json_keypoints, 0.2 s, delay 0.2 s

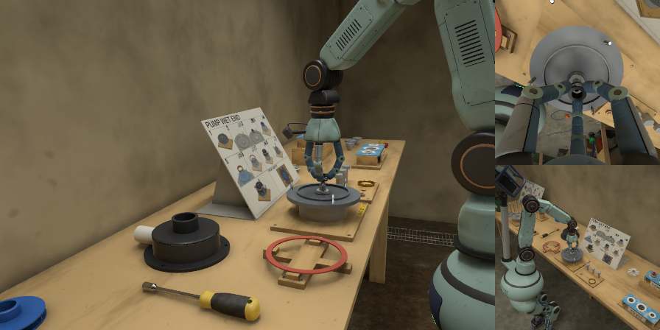R 319 -127 120, 1 0 -100, 6 -100 0, 22, tips 0 -18 145, 15 9 146, -18 10 146. Base. Camera 89 796 372, 42 -88 -23, -91 -42 -4
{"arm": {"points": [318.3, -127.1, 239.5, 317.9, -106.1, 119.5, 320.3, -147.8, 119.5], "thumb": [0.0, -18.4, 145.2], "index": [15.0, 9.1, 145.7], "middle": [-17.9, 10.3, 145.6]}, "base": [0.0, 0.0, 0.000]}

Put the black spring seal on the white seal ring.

{"arm": {"points": [317.8, -126.9, 226.4, 316.2, -113.5, 106.4, 321.0, -139.8, 106.4], "thumb": [0.0, 4.1, 132.1], "index": [-14.6, -5.5, 124.8], "middle": [11.8, -6.5, 125.0]}}
